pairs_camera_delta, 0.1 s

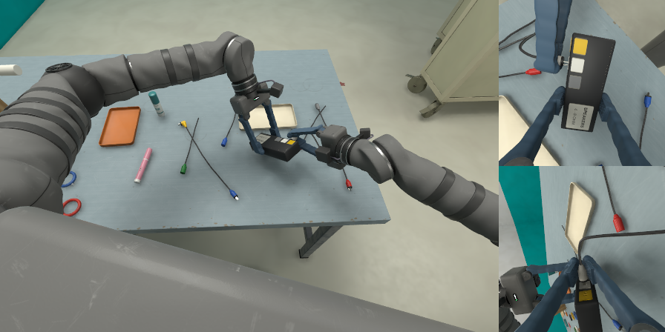R 128 -83 659, -55 -28 79, 37 77 53, 5. L 52 -69 673, 35 76 54, -71 59 -37, 55. Camera 612, 0 -53 -85

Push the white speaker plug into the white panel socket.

R: position x=-4 y=+3 z=-2 rotation rx=-0.1 ry=-0.2 rz=+0.0 grip=-5 | L: position x=+1 y=-1 z=+0 rotation rx=+0.0 ry=-0.3 rz=-0.4 grip=-10
